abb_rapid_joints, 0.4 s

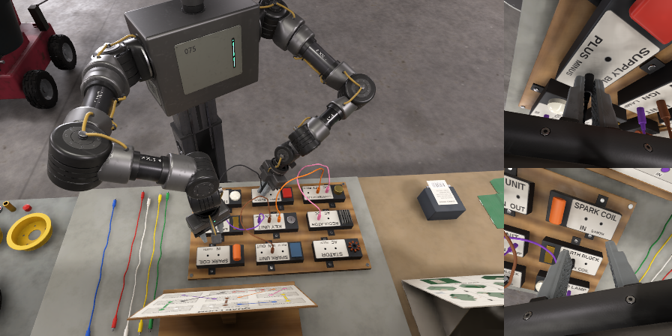R joints 102 29 -122 109 -62 2 -14, 491 -227 202, 0 0 -100, 3 -100 0, 44. L joints 68 23 -108 107 -44 -17 64, 378 33 66, -7 -44 -90, 99 -16 0, 11. Torso joints 905. Base. Camera 891 -349 1032, -52 34 -79, 55 84 0
T_ROB_R: MoveAbsJ [102.1,28.7,-122.3,108.6,-61.7,1.9,-14.1], vmax, fine, tool0;
T_ROB_R: g_MoveTo 43.7;
T_ROB_L: MoveAbsJ [68.1,22.8,-107.6,107.3,-44.2,-17.2,63.7], vmax, fine, tool0;
T_ROB_L: g_MoveTo 10.6;
Set_torso [905.2];
Set_base [0.0,0.0,0.0];

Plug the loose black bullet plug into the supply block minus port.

T_ROB_R: MoveAbsJ [102.2,28.7,-122.3,108.9,-61.8,1.9,-13.9], vmax, fine, tool0;
T_ROB_L: MoveAbsJ [68.3,23.0,-107.4,108.1,-44.5,-17.7,64.1], vmax, fine, tool0;
T_ROB_L: g_MoveTo 26.2;
Set_base [0.1,0.0,0.0];
